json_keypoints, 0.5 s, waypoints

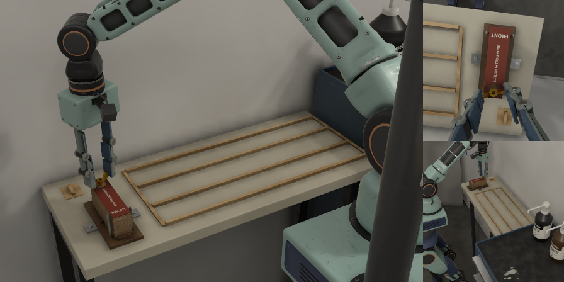R 500 320 94, 0 -1 -100, -38 93 -1, 38. Base. Camera -452 579 738, 76 -41 -51, -48 -88 -1
{"arm": {"points": [499.4, 320.8, 213.9, 510.7, 292.8, 94.2, 488.8, 346.5, 93.6]}, "base": [0.0, 0.0, 0.000]}

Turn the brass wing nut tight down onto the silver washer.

{"arm": {"points": [497.8, 321.6, 212.9, 481.6, 303.2, 92.9, 515.4, 337.7, 92.8]}, "base": [-0.2, -0.1, 0.000]}
